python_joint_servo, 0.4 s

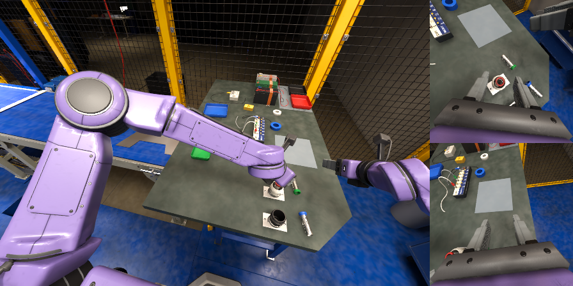R joints 97 83 87 126 45 65 28, 547 -302 1001, 72 10 -69, 12 -99 -3, 50. L joints 127 8 63 107 71 45 54, 474 -127 986, 46 -43 -78, -68 -73 0, 54. Torso joints 706. Camera 130 19 1426, 70 17 -70, 24 -97 0
right.servo_j([1.690, 1.452, 1.520, 2.204, 0.783, 1.138, 0.495])
right.gripper.move(0.050)
left.servo_j([2.212, 0.142, 1.100, 1.867, 1.242, 0.780, 0.939])
left.gripper.move(0.054)
torso.move(0.706)

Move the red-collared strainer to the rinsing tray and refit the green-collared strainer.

right.servo_j([1.719, 1.330, 1.507, 2.062, 0.881, 1.293, 0.337])
left.servo_j([2.212, 0.144, 1.100, 1.869, 1.240, 0.779, 0.941])
